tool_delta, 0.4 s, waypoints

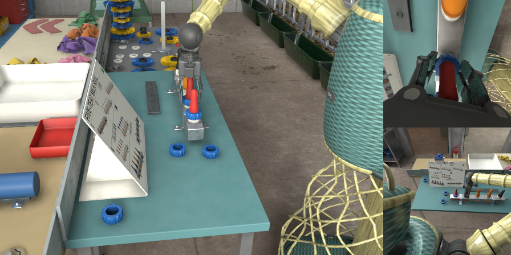R 3 611 1302, 1 100 0, 100 -1 -7, 53. Base. Camera 717, 1 50 87, 100 -2 0

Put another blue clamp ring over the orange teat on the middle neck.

R500501499500500501524 B500500500
